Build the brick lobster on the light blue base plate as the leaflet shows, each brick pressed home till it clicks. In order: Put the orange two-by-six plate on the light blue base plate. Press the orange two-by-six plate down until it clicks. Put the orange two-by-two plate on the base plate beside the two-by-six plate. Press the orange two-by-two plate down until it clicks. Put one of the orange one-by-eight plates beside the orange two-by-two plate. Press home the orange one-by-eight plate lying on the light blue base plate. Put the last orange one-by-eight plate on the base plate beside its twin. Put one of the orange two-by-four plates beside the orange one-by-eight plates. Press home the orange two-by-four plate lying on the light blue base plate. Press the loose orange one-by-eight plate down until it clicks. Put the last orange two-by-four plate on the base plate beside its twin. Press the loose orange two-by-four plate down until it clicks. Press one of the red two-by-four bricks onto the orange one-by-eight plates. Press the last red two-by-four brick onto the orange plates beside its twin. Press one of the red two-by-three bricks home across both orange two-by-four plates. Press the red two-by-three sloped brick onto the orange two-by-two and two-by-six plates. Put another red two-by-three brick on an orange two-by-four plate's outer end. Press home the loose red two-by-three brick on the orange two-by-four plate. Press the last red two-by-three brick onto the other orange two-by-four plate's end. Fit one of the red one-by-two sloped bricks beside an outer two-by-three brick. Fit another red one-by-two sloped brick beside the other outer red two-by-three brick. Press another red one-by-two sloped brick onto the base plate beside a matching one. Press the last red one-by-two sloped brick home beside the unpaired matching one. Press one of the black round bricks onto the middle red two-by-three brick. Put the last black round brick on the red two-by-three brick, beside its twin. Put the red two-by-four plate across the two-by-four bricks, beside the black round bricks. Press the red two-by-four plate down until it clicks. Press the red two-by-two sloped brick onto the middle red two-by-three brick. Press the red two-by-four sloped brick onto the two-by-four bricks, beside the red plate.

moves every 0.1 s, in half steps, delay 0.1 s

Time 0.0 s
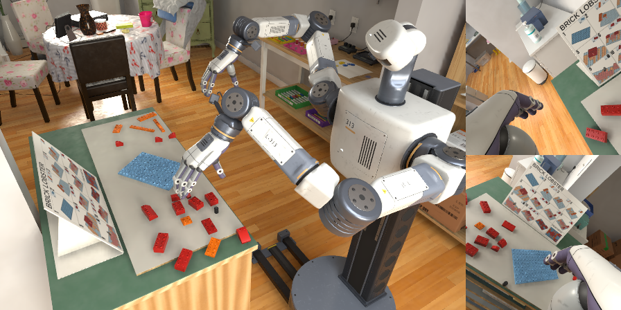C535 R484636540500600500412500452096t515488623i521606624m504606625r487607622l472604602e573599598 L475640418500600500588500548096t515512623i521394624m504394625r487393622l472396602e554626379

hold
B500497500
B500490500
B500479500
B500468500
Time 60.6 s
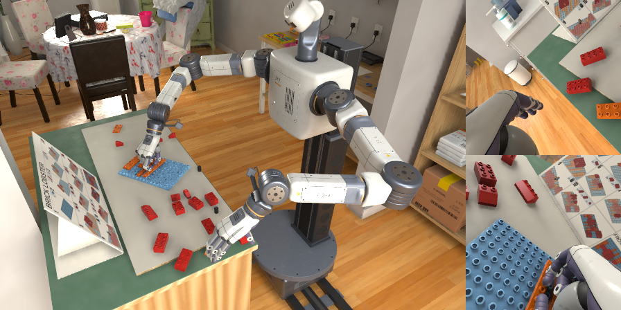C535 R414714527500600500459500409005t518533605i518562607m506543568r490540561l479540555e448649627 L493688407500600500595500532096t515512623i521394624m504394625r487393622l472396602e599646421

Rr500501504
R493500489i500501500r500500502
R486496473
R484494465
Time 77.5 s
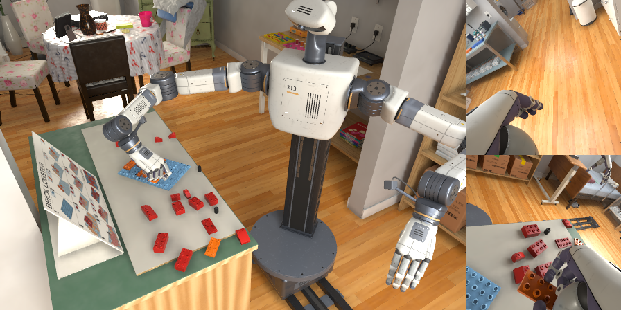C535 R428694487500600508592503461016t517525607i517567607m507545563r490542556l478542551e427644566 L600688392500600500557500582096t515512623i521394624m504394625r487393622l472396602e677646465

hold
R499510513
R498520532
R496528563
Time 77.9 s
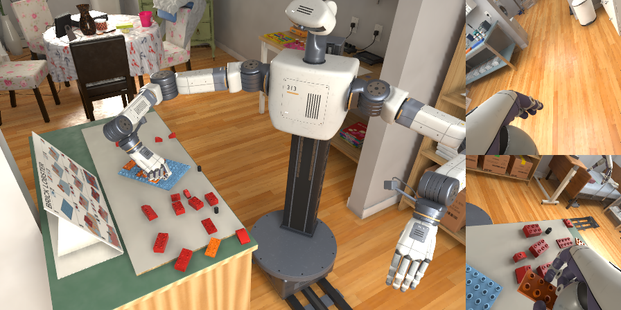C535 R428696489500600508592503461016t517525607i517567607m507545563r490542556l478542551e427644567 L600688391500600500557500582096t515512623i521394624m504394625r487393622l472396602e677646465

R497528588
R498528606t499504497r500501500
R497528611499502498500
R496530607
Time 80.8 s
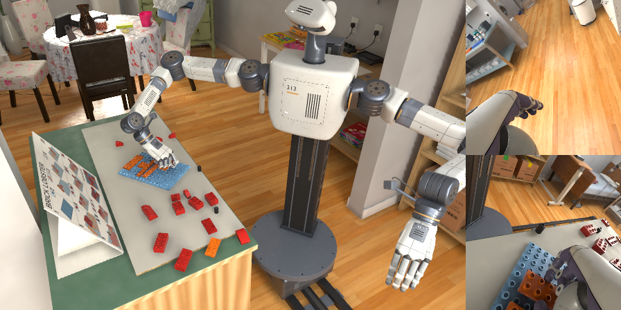C535 R427714530504600508591500458016t517526606i517568608m507545563r490543556l478542551e433637601 L600688392500600500557500582096t515512623i521394624m504394625r487393622l472396602e677646465

hold
hold
R498506501499500496500t499503499
R498510501500500492500
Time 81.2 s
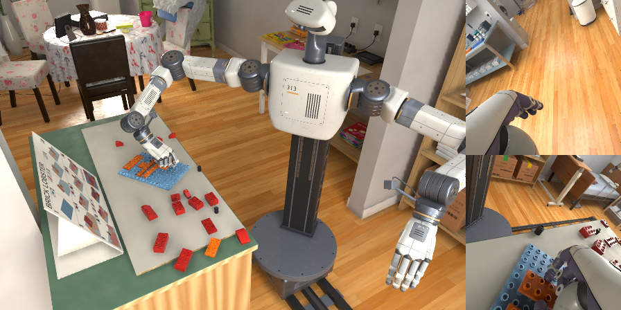C535 R427714530504600507591499458016t517526606i517568608m507545563r490543556l478542551e433637601 L600688392500600500557500582096t515512623i521394624m504394625r487393622l472396602e677646465

R499510502
R501508502
hold
R498510501
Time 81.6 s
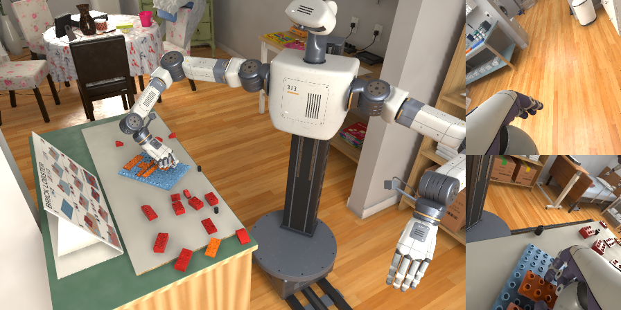C535 R427715530507599507591497458016t516526606i517568608m507545563r490543556l478542551e433638600 L600688392500600500557500582096t515512623i521394624m504394625r487393622l472396602e677646465

R498510501
hold
hold
hold
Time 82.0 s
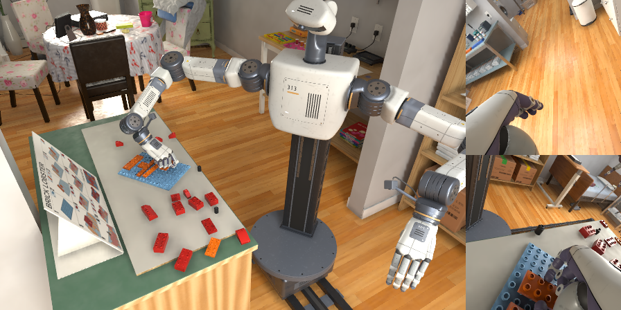C535 R427715530507600508591497458016t516526606i517568608m507545563r490543556l478542551e433638600 L600688392500600500557500582096t515512623i521394624m504394625r487393622l472396602e677646465

hold
R499500502
R499492502
R500490500
hold
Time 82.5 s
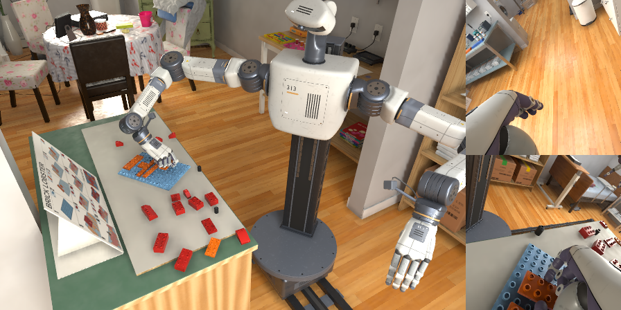C535 R427714530507599508591497458016t516526606i517568608m507545563r490543556l478542551e433638601 L600688392500600500557500582096t515512623i521394624m504394625r487393622l472396602e677646465

hold
hold
R500506500502502501500
R500510500507504502500
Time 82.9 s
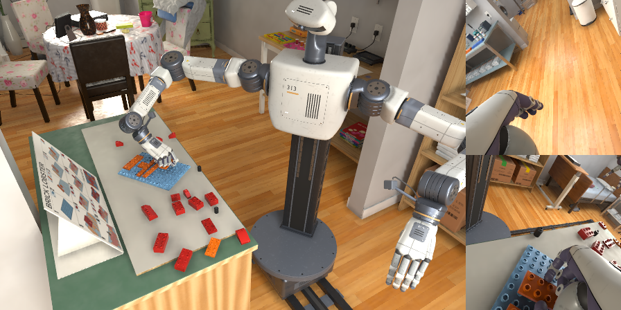C535 R427713530508599508590496458016t516526606i517568608m507545563r490543556l478542551e433637601 L600688392500600500557500582096t515512623i521394624m504394625r487393622l472396602e677646465

R500510500
R500508500502502501500
R500508500
hold
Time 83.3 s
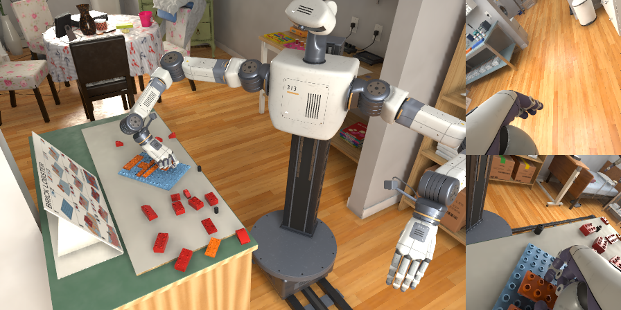C535 R428715530506599510590499456016t516526606i517568608m507545563r490543556l478542551e433638600 L600688392500600500557500582096t515512623i521394624m504394625r487393622l472396602e677646465

R499508502
Rt501503499i501493497
hold
hold
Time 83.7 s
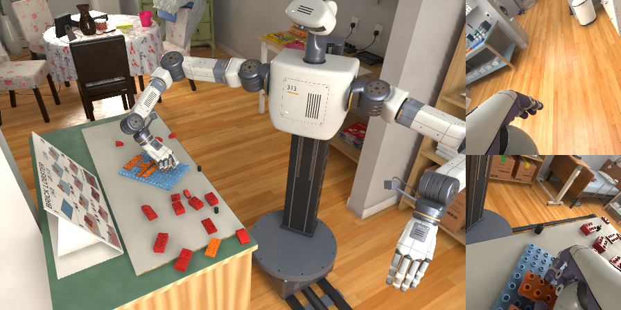C535 R428715530506599511590500456016t516526606i517568608m507545563r490543556l478542551e433638600 L600688392500600500557500582096t515512623i521394624m504394625r487393622l472396602e677646465

hold
R499498502
R499492502
R498490501
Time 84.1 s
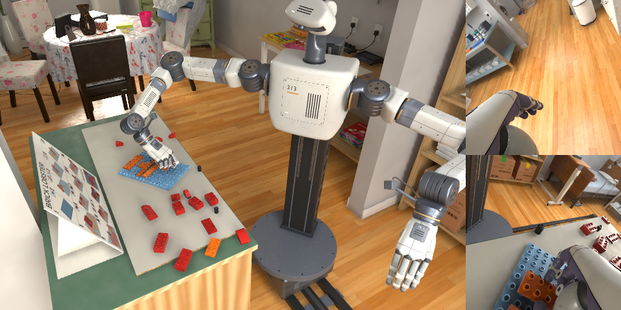C535 R427714530506599511590500456016t517525607i517567607m507545563r490543556l478542551e433638600 L600688392500600500557500582096t515512623i521394624m504394625r487393622l472396602e677646465

hold
hold
hold
R502506499501496504500
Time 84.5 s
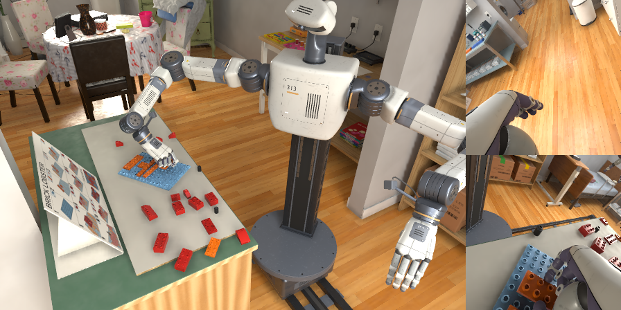C535 R427713530506599510590499456016t517525607i517567607m507545563r490543556l478542551e433638600 L600688392500600500557500582096t515512623i521394624m504394625r487393622l472396602e677646465

R501510498502492508500
R501510498503492505500
R502508499
hold
